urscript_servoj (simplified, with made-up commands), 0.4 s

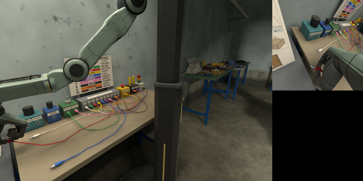R joints -49 40 46 -18 -97 134, 539 421 65, 5 29 -96, 11 -95 -28, 0, tips 22 41 128, 25 68 130, 8 54 76, -14 51 68. Torso joints 774. Base. Camera -198 664 458, 36 -88 -30, -93 -37 -3
servoj([-0.8510, 0.6919, 0.8065, -0.3180, -1.6877, 2.3375])
rq_move(254)
set_thumb([0.022, 0.041, 0.128])
set_index([0.025, 0.068, 0.130])
set_middle([0.008, 0.054, 0.076])
set_ring([-0.014, 0.051, 0.068])
set_torso([0.774])
set_base([0.000, 0.000, 0.0000])

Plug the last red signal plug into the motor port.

servoj([-0.7085, 0.5976, 0.9508, -0.1424, -1.7057, 2.6380])
rq_move(255)
set_thumb([0.024, 0.056, 0.121])
set_index([0.027, 0.054, 0.122])
set_middle([0.008, 0.053, 0.077])
set_ring([-0.013, 0.050, 0.068])
set_base([0.000, 0.000, 0.0001])
